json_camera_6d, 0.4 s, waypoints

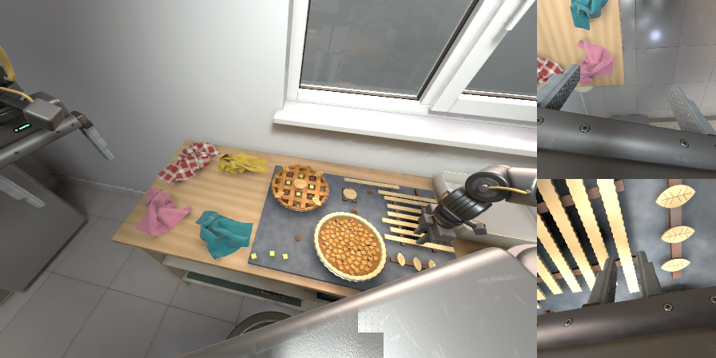R 516 197 689, 0 64 77, -22 75 -62, 26. L -337 -7 348, 0 64 77, -49 67 -56, 110. Base. Head -16 50. Camera 731, 0 -64 -77
{"right": {"position": [0.516, 0.197, 0.689], "rotation": [0.975, 0.170, -0.144, -0.223, 0.748, -0.625], "gripper": 0.026}, "left": {"position": [-0.337, -0.007, 0.348], "rotation": [0.873, 0.376, -0.309, -0.487, 0.671, -0.559], "gripper": 0.110}, "base": [0.000, 0.000, 0.000], "head": [-0.279, 0.873]}

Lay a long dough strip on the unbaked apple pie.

{"right": {"position": [0.526, 0.199, 0.690], "rotation": [0.975, 0.169, -0.144, -0.222, 0.749, -0.625], "gripper": 0.026}, "left": {"position": [-0.337, -0.007, 0.348], "rotation": [0.873, 0.377, -0.309, -0.488, 0.671, -0.559], "gripper": 0.110}, "base": [0.000, 0.000, 0.000], "head": [-0.281, 0.871]}
